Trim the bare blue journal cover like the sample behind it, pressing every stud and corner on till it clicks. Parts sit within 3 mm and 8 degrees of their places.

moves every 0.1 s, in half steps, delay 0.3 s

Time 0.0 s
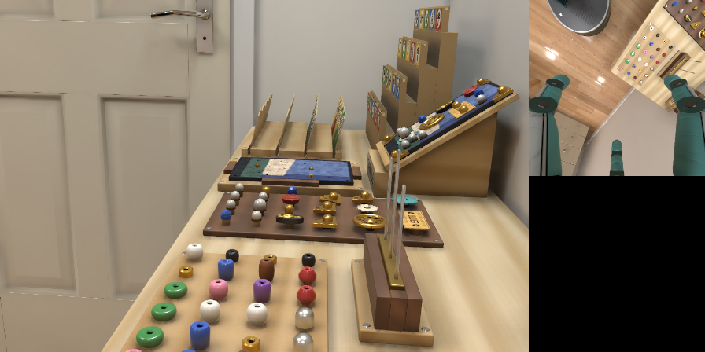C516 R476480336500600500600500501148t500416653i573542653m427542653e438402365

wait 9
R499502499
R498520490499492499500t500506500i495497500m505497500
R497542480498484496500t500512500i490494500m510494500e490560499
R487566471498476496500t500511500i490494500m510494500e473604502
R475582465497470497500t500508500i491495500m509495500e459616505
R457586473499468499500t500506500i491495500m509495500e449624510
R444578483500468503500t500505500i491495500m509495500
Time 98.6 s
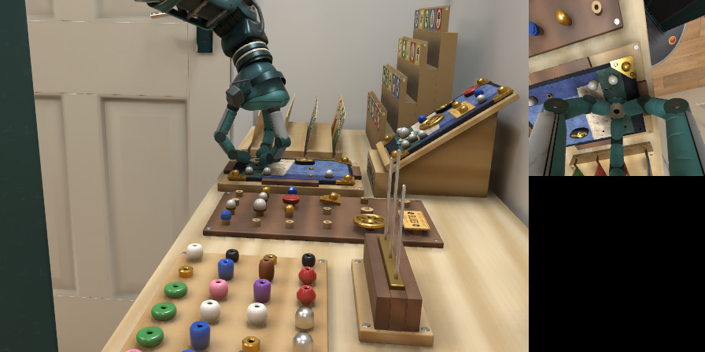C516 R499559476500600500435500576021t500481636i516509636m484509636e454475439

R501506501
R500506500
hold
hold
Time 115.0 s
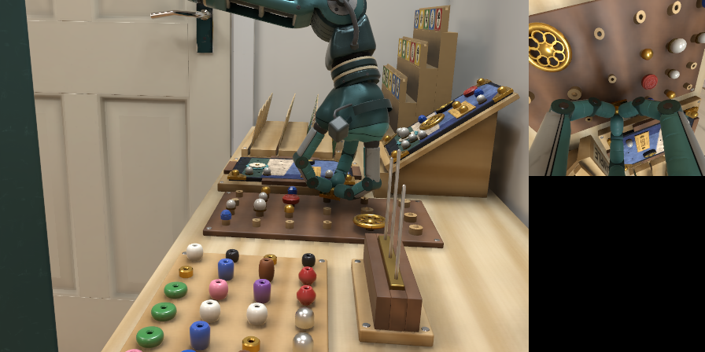C516 R526559440482597515437477574007t500488635i510506636m491505636e464476447

R484492526486568506500
R482492530487568505500
R478492534487568505500
R475494537487568505500m502498499
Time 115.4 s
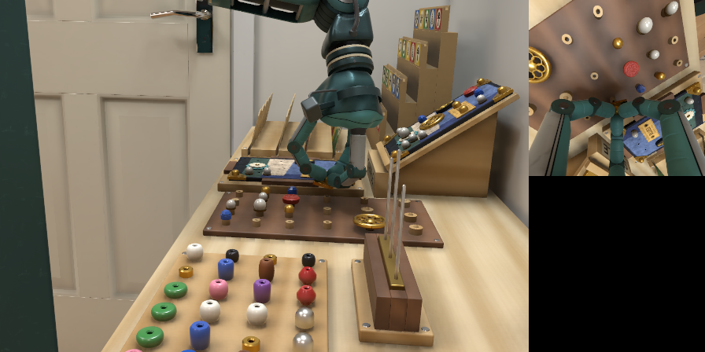C516 R524556443484598513465482592007t500488635i510506636m491505636e465476448

R475494540487568505500m502498499
R473494543492568503500m502498499
R468496545496566496500m501498499
R467498546500566489500
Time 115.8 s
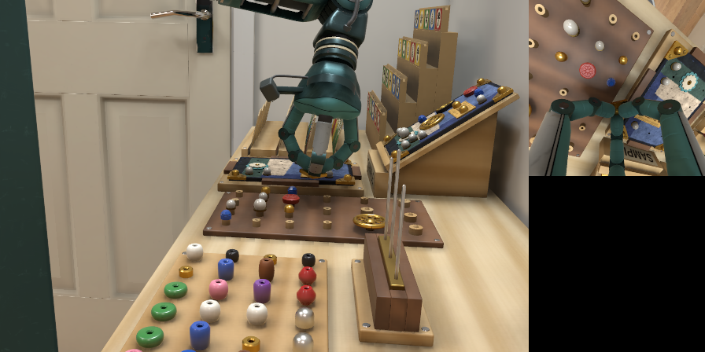C516 R519555450487599510515492599007t500488635i510506636m491505636e468475449

R466498545504566484500
R467498543507566481500i499499500m501498499
R470500543507568487500
R471500542507570496500m501498498
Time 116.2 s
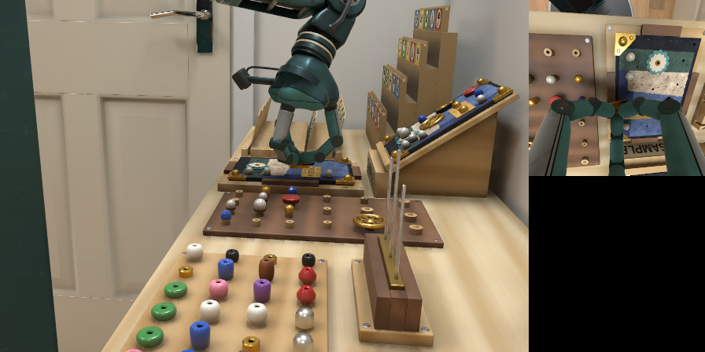C516 R513554460496599510560495580007t500488636i510506636m491505636e466475449

R474500542506568506500i499499499m501498498
R476502543502568513500i499499499m501498498
R476502543496566521500i499499499m501498499
R476502543493564524500i499499499m501498499
